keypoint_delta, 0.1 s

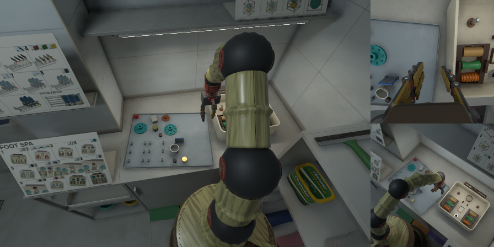R 131 784 629, 1 100 0, 99 -1 15, 43. Base. Camera 1738, 0 81 59, 100 0 0

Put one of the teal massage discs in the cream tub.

R443509498503499500494500499 B500500500
